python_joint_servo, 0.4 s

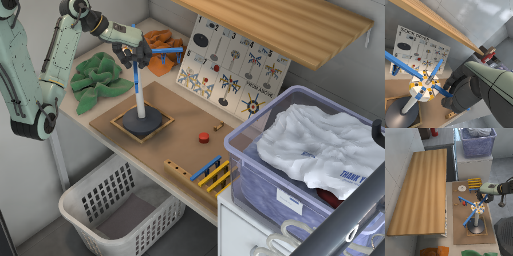R joints -47 -1 126 -41 -102 50, 452 205 320, 10 -5 -99, 93 -36 11, 20, tips 19 36 149, 31 75 150, 8 76 150, -13 50 75. Torso joints 840. Camera 22 -1264 1437, 28 68 -68, 91 -41 -3
arm.servo_j([-0.815, -0.013, 2.205, -0.712, -1.787, 0.873])
arm.gripper.move(0.020)
arm.move_thumb(0.019, 0.036, 0.149)
arm.move_index(0.031, 0.075, 0.150)
arm.move_middle(0.008, 0.076, 0.150)
arm.move_ring(-0.013, 0.050, 0.075)
torso.move(0.840)

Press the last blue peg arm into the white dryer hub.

arm.servo_j([-0.727, -0.009, 2.279, -0.699, -1.818, 0.789])
arm.move_thumb(0.020, 0.037, 0.148)
arm.move_middle(0.008, 0.075, 0.150)
arm.move_ring(-0.013, 0.048, 0.080)
